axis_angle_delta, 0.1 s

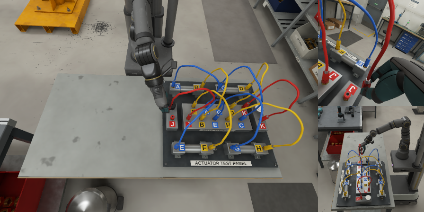R 502 136 960, 2 36 -93, 100 4 4, 2, tips 13 30 104, 14 50 105, 5 38 53. Base. Camera 753 80 1482, -45 4 -89, -2 100 5

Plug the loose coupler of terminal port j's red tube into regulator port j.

position: 0.3 2.6 -2.5; rotation: 0.98 0.16 0.12 8.2; gripper: 0.0; thumb: 0.3 2.6 -1.2; index: 0.5 -2.6 -1.3; middle: 0.0 0.0 0.0
base: 0.0 0.0 0.0
